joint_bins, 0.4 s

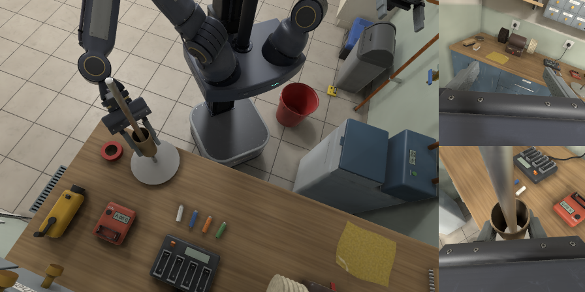R joints -33 -27 -81 112 18 40 90, 337 -490 1041, 77 19 -61, 24 -97 0, 45. L joints 34 -32 -13 132 67 70 78, 318 265 1211, 84 -53 -15, -50 -85 18, 110. Torso joints 516. Camera 625 -445 1625, -34 21 -92, 40 91 6

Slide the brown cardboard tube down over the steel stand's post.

78 99 71 138 112 93 109 95 128 128 128 128 128 128 127 255 129
